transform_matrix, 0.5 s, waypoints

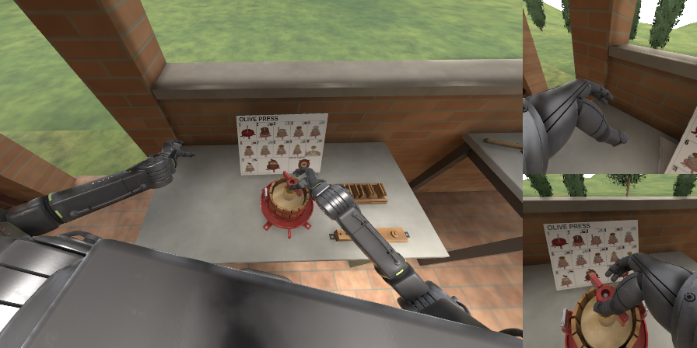R 464 -32 248, 17 62 -77, 97 -26 0, 49, tips 13 8 105, 20 69 106, 5 69 106, -9 34 51, -18 33 47. L 496 382 281, 69 -29 -66, -44 -90 -7, 63, tips 13 -2 104, 20 -76 105, 6 -77 105, -8 -34 56, -18 -33 50. Base. Camera 122 16 774, 54 11 -83, 20 -98 0
right matrix: 0.198 0.965 0.170 0.464 0.743 -0.261 0.616 -0.032 0.639 0.005 -0.769 0.248; gripper: 0.049; thumb: 0.013 0.008 0.105; index: 0.020 0.069 0.106; middle: 0.005 0.069 0.106; ring: -0.009 0.034 0.051; little: -0.018 0.033 0.047
left matrix: 0.570 -0.438 0.695 0.496 -0.335 -0.896 -0.290 0.382 0.750 -0.068 -0.658 0.281; gripper: 0.063; thumb: 0.013 -0.002 0.104; index: 0.020 -0.076 0.105; middle: 0.006 -0.077 0.105; ring: -0.008 -0.034 0.056; little: -0.018 -0.033 0.050
base: 0.000 0.000 0.000

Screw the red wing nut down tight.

right matrix: -0.248 0.969 -0.020 0.450 0.918 0.242 0.313 -0.077 0.308 0.059 -0.950 0.273; gripper: 0.048; thumb: 0.013 0.009 0.105; index: 0.020 0.070 0.106; middle: 0.005 0.070 0.106; ring: -0.009 0.034 0.055; little: -0.018 0.033 0.049
left matrix: 0.570 -0.438 0.695 0.496 -0.336 -0.896 -0.290 0.381 0.749 -0.068 -0.659 0.281; gripper: 0.062; thumb: 0.013 -0.001 0.104; middle: 0.005 -0.077 0.105; ring: -0.008 -0.034 0.055
